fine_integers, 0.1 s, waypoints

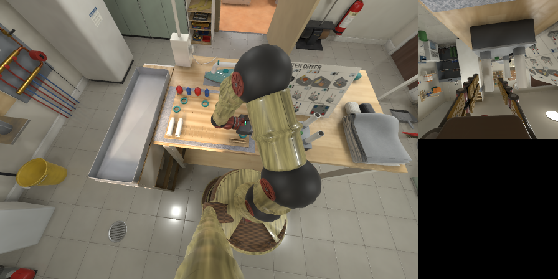R 373 -102 147, -7 -98 -18, 99 -8 8, 48. Base. Camera 34 198 796, 38 2 -92, 6 -100 0
37289,-10236,14724,14342,12382,-11101,4809,0,0,0

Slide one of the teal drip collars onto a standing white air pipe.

37666,-8209,14224,17293,11689,-8441,6260,5,69,3
